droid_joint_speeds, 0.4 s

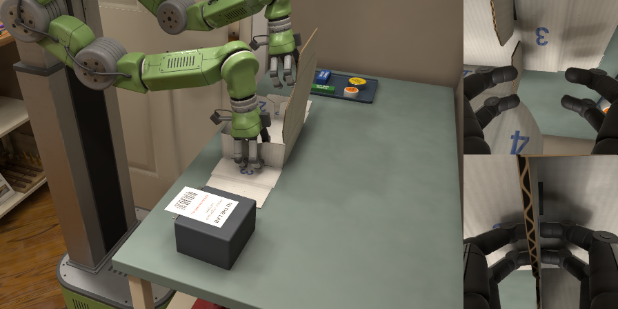R joints -12 -21 63 59 33 -108 -45, 506 -115 1, 20 1 -98, -3 100 1, 0, tips 19 -8 127, 18 4 127, -18 5 129, -18 -10 129. L joints -4 -25 68 72 46 -125 -38, 507 153 94, 26 -7 -96, -3 100 -8, 48, tips 18 32 131, 18 -32 131, -18 -32 131, -18 32 131. Torso joints 750. Base. Camera 775 -932 597, -31 77 -55, 93 38 0

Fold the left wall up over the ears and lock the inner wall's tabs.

[-0.02, -0.15, -0.04, 0.20, -0.15, 0.23, -0.11, 1.00, 0.000, 0.000, 0.000, 0.000, 0.000, 0.000, 0.000, 0.000, 0.000, 0.000, 0.000, 0.000, 0.65, 0.24, 0.10, -0.64, 0.77, -0.46, -0.20, 0.62, 0.000, 0.000, 0.000, 0.000, 0.000, 0.000, 0.000, 0.000, 0.000, 0.000, 0.000, 0.000, 0.000, 0.000, 0.000, 0.000]
